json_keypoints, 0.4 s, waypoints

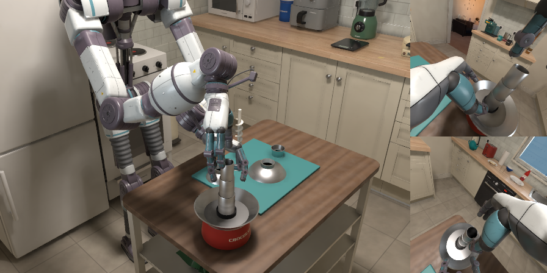R 829 -206 316, 9 11 -99, 50 -86 -5, 80, tips 21 8 153, 30 108 155, 6 109 155. L 779 -136 173, 59 -48 -65, -63 -78 1, 48, tips 21 -11 153, 22 -104 155, 9 -54 93. Base. Camera 1543 -893 929, -66 57 -49, 66 75 -1
{"right": {"points": [818.2, -219.0, 434.9, 803.7, -163.1, 318.4, 853.8, -249.6, 313.6], "thumb": [21.3, 8.0, 153.1], "index": [29.9, 108.4, 154.8], "middle": [5.7, 108.5, 154.7]}, "left": {"points": [708.7, -78.3, 251.5, 757.9, -162.5, 173.7, 800.7, -109.5, 173.2], "thumb": [21.4, -10.6, 153.4], "index": [21.6, -103.9, 154.6], "middle": [8.6, -54.3, 93.0]}, "base": [0.0, 0.0, 0.000]}

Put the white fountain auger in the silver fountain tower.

{"right": {"points": [744.0, -312.6, 406.2, 755.3, -219.4, 310.4, 833.3, -310.1, 306.1], "thumb": [21.4, -1.6, 153.1], "index": [29.9, 117.5, 154.8], "middle": [5.7, 117.6, 154.7]}, "left": {"points": [644.9, -12.8, 308.3, 699.4, -88.8, 229.7, 728.3, -54.2, 229.4], "thumb": [21.3, -26.4, 153.4], "index": [22.1, -86.4, 154.6], "middle": [8.6, -54.3, 93.4]}, "base": [-0.1, 0.0, 0.000]}
